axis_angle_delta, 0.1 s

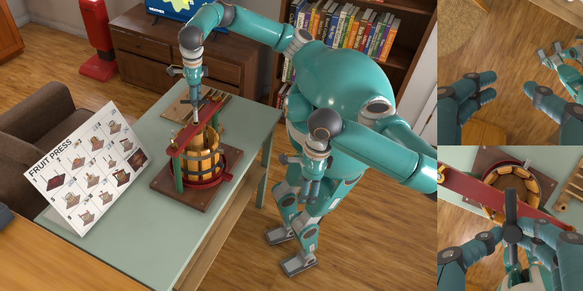R 497 -110 363, -1 -2 -100, -36 -93 2, 13, tips 0 -15 144, 12 16 146, -12 14 146. L 356 359 368, 1 0 -100, -47 -88 0, 32, tips 0 25 146, 12 -24 146, -12 -24 147. Base. Camera 781 816 1129, -26 -65 -71, -93 37 0

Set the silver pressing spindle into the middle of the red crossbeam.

right position: 0.1 -0.2 -0.2; rotation: -0.93 0.35 -0.12 2.0; gripper: 0.0; thumb: 0.0 2.4 -1.3; index: 0.0 -2.0 -0.9; middle: 0.0 -2.1 -1.0
left position: 0.0 0.0 0.0; rotation: 0.21 -0.27 -0.94 0.1; gripper: 3.2; thumb: 0.0 0.0 0.0; index: 0.0 0.0 0.0; middle: 0.0 0.0 0.0
base: 0.0 0.0 0.0
